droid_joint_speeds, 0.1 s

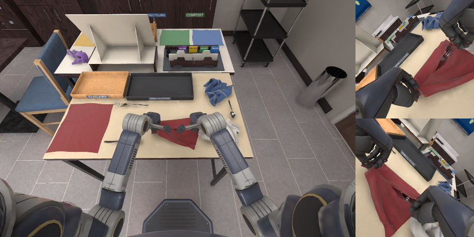R joints 26 11 -51 98 0 -71 14, 470 -79 64, -3 -1 -100, 98 21 -4, 0, tips 12 41 125, 21 48 125, 4 50 125, -13 51 122, -28 53 109. L joints -10 6 -4 98 -1 -69 2, 475 105 59, -3 1 -100, -98 20 4, 0, tips 16 -43 122, 21 -56 125, 4 -54 124, -13 -52 122, -27 -54 109. Torso joints 707. Base. Head 0 56. Camera 104 0 706, 56 0 -83, 0 -100 0

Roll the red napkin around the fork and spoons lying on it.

[-0.05, 0.15, 0.02, -0.04, 0.10, -0.12, 0.04, 1.00, 0.000, 0.000, 0.000, 0.000, 0.000, 0.000, 0.000, 0.000, 0.000, 0.000, 0.000, 0.000, 0.000, 0.000, 0.000, 0.01, 0.09, 0.01, -0.03, 0.05, -0.09, -0.02, 1.00, 0.000, 0.000, 0.000, 0.000, 0.000, 0.000, 0.000, 0.000, 0.000, 0.000, 0.000, 0.000, 0.000, 0.000, 0.000, 0.000, 0.000, 0.000, 0.00, 0.00, 0.00]
